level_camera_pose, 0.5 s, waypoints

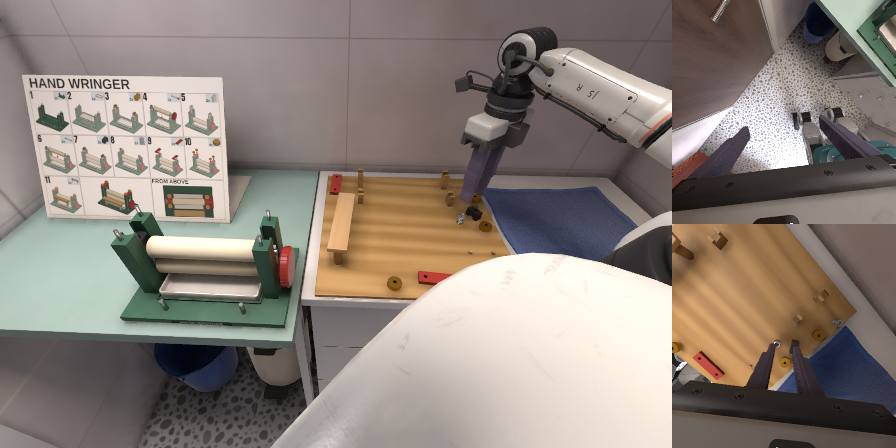R 285 371 511, -1 100 0, 83 1 56, 32. L -389 157 -116, 0 100 0, 67 0 74, 128. Base. Head -48 42. Camera 1334, 0 67 74, 100 0 0
R571593378499600500583501556032 L403539221500600500567500574128 B500500500 E500500

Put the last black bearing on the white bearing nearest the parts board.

R577598379500600500588500547032
